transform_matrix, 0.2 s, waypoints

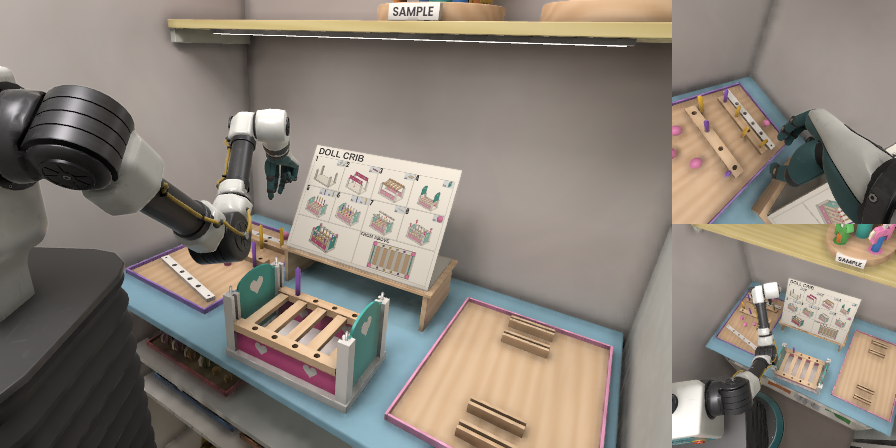R 598 -329 223, -1 11 -99, 98 -19 -3, 36, tips 15 21 125, 24 72 125, 7 73 125, -10 40 66, -22 39 60. Base. Camera -480 -484 601, 92 -1 -40, 0 -100 3
matrix: 0.190 0.982 -0.008 0.598 0.976 -0.188 0.105 -0.329 0.102 -0.028 -0.994 0.223; gripper: 0.036; thumb: 0.015 0.021 0.125; index: 0.024 0.072 0.125; middle: 0.007 0.073 0.125; ring: -0.010 0.040 0.066; little: -0.022 0.039 0.060
base: 0.000 0.000 0.000

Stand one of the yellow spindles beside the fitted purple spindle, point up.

matrix: 0.293 0.956 0.002 0.641 0.956 -0.293 0.031 -0.334 0.030 -0.007 -1.000 0.186
